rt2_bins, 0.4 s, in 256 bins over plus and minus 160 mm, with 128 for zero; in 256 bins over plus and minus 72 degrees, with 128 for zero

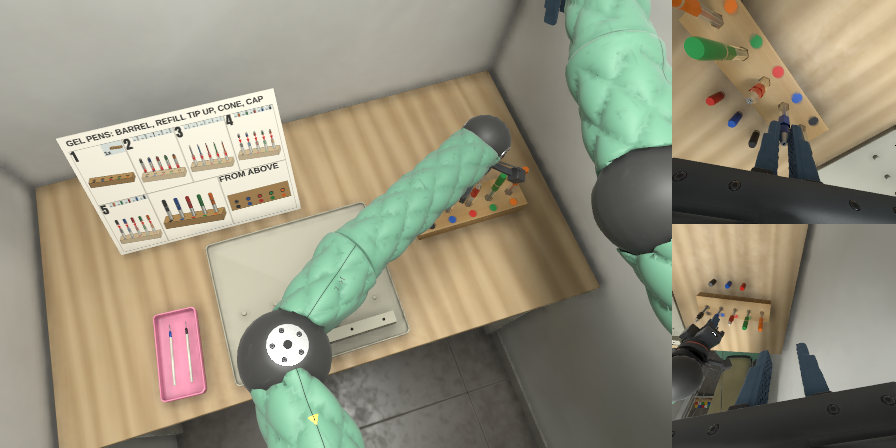R 993 -385 414, -30 -8 -95, 28 -96 0, 30. L 849 -185 125, 0 0 -100, -58 82 0, 11. Base. Camera 534 220 1068, 34 -14 -93, -38 -92 0

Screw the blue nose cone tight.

0 128 128 128 128 128 128 186 128 128 128 128 128 43 237 128 128 128
